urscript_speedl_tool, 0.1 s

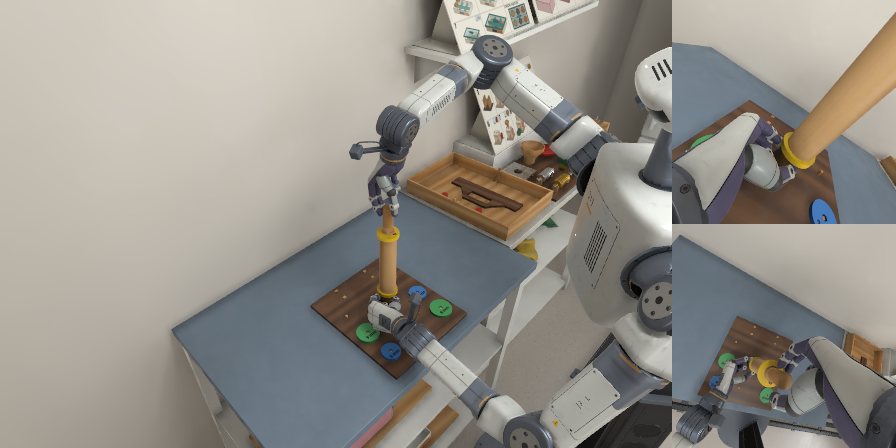R 91 646 877, 21 90 -38, -44 44 79, 37, tips 15 21 124, 24 73 125, 6 73 125, -10 40 65, -22 39 59. L 89 942 869, 21 38 90, 97 0 -23, 11, tips 15 -27 124, 16 -61 125, 7 -45 63, -10 -42 56, -22 -41 51. Base. Camera 1009, -3 61 79, 100 5 0

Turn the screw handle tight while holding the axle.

speedl(in_tool([0.004, -0.001, -0.005, -0.02, -0.95, -2.00]), a=5) # right
rq_move(157) # right
set_thumb([0.000, 0.000, 0.000]) # right
set_index([0.000, 0.000, 0.000]) # right
set_middle([0.000, 0.000, 0.000]) # right
set_ring([0.000, 0.000, 0.000]) # right
set_little([0.000, 0.000, 0.000]) # right
speedl(in_tool([0.000, 0.000, 0.000, 0.00, 0.00, 0.00]), a=5) # left
rq_move(255) # left
set_thumb([0.000, 0.000, 0.000]) # left
set_index([0.000, 0.000, 0.000]) # left
set_middle([0.000, 0.000, 0.000]) # left
set_ring([0.000, 0.000, 0.000]) # left
set_little([0.000, 0.000, 0.000]) # left
set_base([0.000, 0.000, 0.00])
